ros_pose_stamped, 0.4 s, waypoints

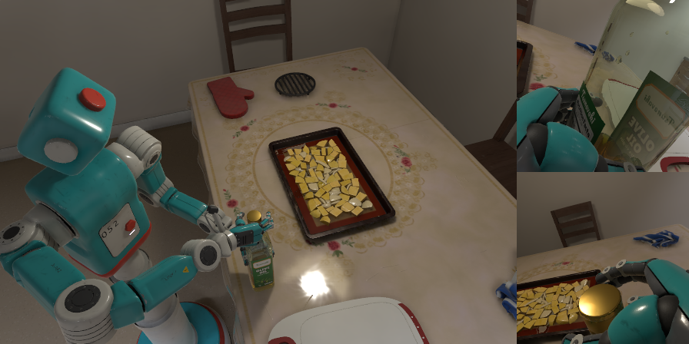R 348 157 1042, -35 85 -40, 93 38 -1, 47, tips 10 3 82, 16 59 83, 4 59 83, -7 27 43, -14 26 39. L 346 149 876, 74 -63 -23, -64 -77 2, 58, tips 10 0 83, 15 -69 81, 3 -67 83, -8 -68 81, -19 -68 68. Camera 636 -228 1681, -39 57 -72, 86 51 -7
right_pose: {position: {x: 0.3478, y: 0.1574, z: 1.0421}, orientation: {x: -0.468, y: -0.694, z: -0.303, w: 0.455}}
right_gripper: {position: 0.0469}
right_thumb: {thumb_x: 0.0102, thumb_y: 0.0026, thumb_z: 0.0820}
right_index: {index_x: 0.0157, index_y: 0.0594, index_z: 0.0829}
right_middle: {middle_x: 0.0041, middle_y: 0.0594, middle_z: 0.0831}
right_ring: {ring_x: -0.0068, ring_y: 0.0271, ring_z: 0.0431}
right_little: {little_x: -0.0142, little_y: 0.0259, little_z: 0.0393}
left_pose: {position: {x: 0.3460, y: 0.1492, z: 0.8761}, orientation: {x: 0.740, y: -0.264, z: 0.580, w: 0.217}}
left_gripper: {position: 0.0578}
left_thumb: {thumb_x: 0.0102, thumb_y: -0.0003, thumb_z: 0.0828}
left_index: {index_x: 0.0148, index_y: -0.0690, index_z: 0.0812}
left_middle: {middle_x: 0.0028, middle_y: -0.0669, middle_z: 0.0826}
left_ring: {ring_x: -0.0076, ring_y: -0.0678, ring_z: 0.0807}
left_little: {little_x: -0.0186, little_y: -0.0677, little_z: 0.0681}

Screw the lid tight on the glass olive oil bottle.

right_pose: {position: {x: 0.3478, y: 0.1575, z: 1.0441}, orientation: {x: -0.351, y: -0.722, z: -0.262, w: 0.536}}
right_thumb: {thumb_x: 0.0102, thumb_y: 0.0027, thumb_z: 0.0820}
right_index: {index_x: 0.0157, index_y: 0.0600, index_z: 0.0829}
right_ring: {ring_x: -0.0069, ring_y: 0.0269, ring_z: 0.0418}
right_little: {little_x: -0.0138, little_y: 0.0255, little_z: 0.0389}
left_pose: {position: {x: 0.3462, y: 0.1501, z: 0.8755}, orientation: {x: 0.740, y: -0.262, z: 0.580, w: 0.217}}
left_gripper: {position: 0.0430}
left_thumb: {thumb_x: 0.0130, thumb_y: -0.0472, thumb_z: 0.0707}
left_index: {index_x: 0.0126, index_y: -0.0419, index_z: 0.0832}
left_middle: {middle_x: 0.0023, middle_y: -0.0512, middle_z: 0.0822}
left_ring: {ring_x: -0.0074, ring_y: -0.0627, ring_z: 0.0817}
left_little: {little_x: -0.0185, little_y: -0.0677, little_z: 0.0681}
